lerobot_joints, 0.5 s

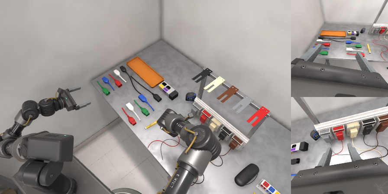R joints 99 2 -125 90 -66 -40 12, 675 -106 177, 75 -16 -64, -21 -98 0, 50. L joints -37 48 55 140 -50 -16 -111, 403 470 269, 91 -16 -38, -25 -95 -19, 110. Torso joints 779. Camera 128 -306 1191, 42 41 -81, 62 -78 -7
{"right_j1.pos": 99.4, "right_j2.pos": 2.1, "right_j3.pos": -124.6, "right_j4.pos": 89.5, "right_j5.pos": -65.6, "right_j6.pos": -39.7, "right_j7.pos": 12.4, "right_grip.pos": 46, "left_j1.pos": -37.4, "left_j2.pos": 47.6, "left_j3.pos": 54.8, "left_j4.pos": 139.7, "left_j5.pos": -49.8, "left_j6.pos": -16.2, "left_j7.pos": -111.2, "left_grip.pos": 100, "t1.pos": 778.9}

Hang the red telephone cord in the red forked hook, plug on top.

{"right_j1.pos": 88.8, "right_j2.pos": 3.0, "right_j3.pos": -125.0, "right_j4.pos": 66.8, "right_j5.pos": -47.3, "right_j6.pos": -37.5, "right_j7.pos": -11.8, "right_grip.pos": 46, "left_j1.pos": -37.5, "left_j2.pos": 47.6, "left_j3.pos": 54.9, "left_j4.pos": 139.7, "left_j5.pos": -49.8, "left_j6.pos": -16.1, "left_j7.pos": -111.2, "left_grip.pos": 100, "t1.pos": 778.8}
